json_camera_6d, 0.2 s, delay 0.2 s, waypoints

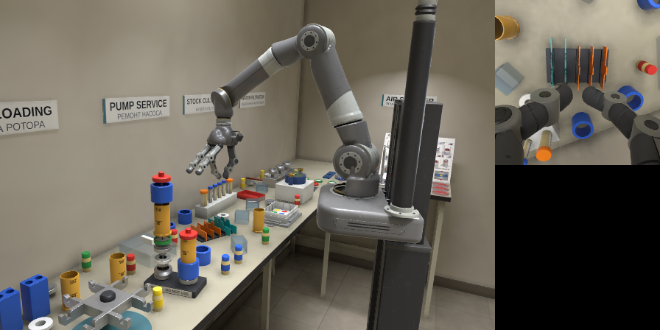R -95 31 1444, -4 100 8, -76 2 -65, 9, tips 0 -17 176, 30 125 157, 0 15 178, -30 125 157. Base. Camera 595, 3 -98 -22
{"arm": {"position": [-0.095, 0.031, 1.444], "rotation": [0.648, 0.085, -0.757, -0.761, 0.024, -0.649], "gripper": 0.009, "thumb": [0.000, -0.017, 0.176], "index": [0.030, 0.125, 0.157], "middle": [0.000, 0.015, 0.178], "ring": [-0.030, 0.125, 0.157]}, "base": [0.000, 0.000, 0.000]}

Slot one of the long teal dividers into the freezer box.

{"arm": {"position": [-0.097, 0.070, 1.453], "rotation": [0.653, 0.080, -0.753, -0.757, 0.030, -0.653], "gripper": 0.010, "thumb": [0.000, -0.018, 0.176], "index": [0.030, 0.125, 0.157], "middle": [0.000, 0.015, 0.178], "ring": [-0.030, 0.125, 0.157]}, "base": [0.000, 0.000, 0.000]}
